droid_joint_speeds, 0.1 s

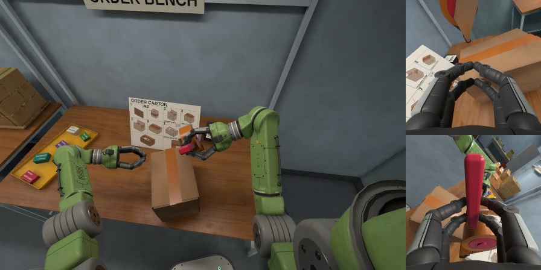R joints 9 -22 66 79 119 -134 34, 461 -31 409, 10 89 -44, 74 23 63, 15, tips 18 -16 145, 18 15 146, -18 14 146, -18 -17 146. L joints 24 13 46 26 117 -137 16, 551 169 256, 4 -93 -37, -93 10 -36, 0, tips 18 6 146, 18 -6 147, -18 -4 147, -18 8 146. Torso joints 810. Base. Camera 110 -14 892, 63 -12 -77, -18 -98 0

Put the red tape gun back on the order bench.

[0.14, 0.21, -0.23, -0.21, -0.20, -0.45, -0.58, 1.00, 0.000, 0.000, 0.000, 0.000, 0.000, 0.000, 0.000, 0.000, 0.000, 0.000, 0.000, 0.000, 0.11, -0.25, -0.04, 0.29, 0.15, -0.01, -0.69, 1.00, 0.000, 0.000, 0.000, 0.000, 0.000, 0.000, 0.000, 0.000, 0.000, 0.000, 0.000, 0.000, 0.000, 0.000, 0.000, 0.00]
